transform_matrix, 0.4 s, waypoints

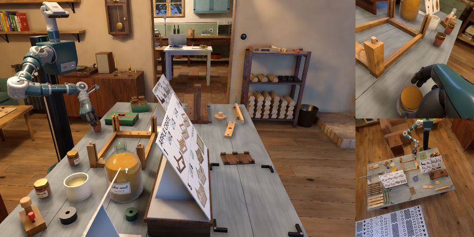R 517 -233 71, 30 18 -94, 49 -87 0, 61, tips 15 9 125, 24 84 125, 7 85 126, -10 40 66, -22 39 60. Base. Camera 1496 -1245 656, -36 84 -40, 92 39 -1
matrix: 0.815 0.494 0.302 0.517 0.462 -0.870 0.176 -0.233 0.349 -0.004 -0.937 0.071; gripper: 0.061; thumb: 0.015 0.009 0.125; index: 0.024 0.084 0.125; middle: 0.007 0.085 0.126; ring: -0.010 0.040 0.066; little: -0.022 0.039 0.060
base: 0.000 0.000 0.000

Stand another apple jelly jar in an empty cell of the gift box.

matrix: 0.808 0.508 0.299 0.517 0.476 -0.862 0.177 -0.233 0.347 -0.001 -0.938 0.071; gripper: 0.038; thumb: 0.015 0.020 0.125; index: 0.024 0.072 0.125; middle: 0.007 0.072 0.126; little: -0.021 0.039 0.060
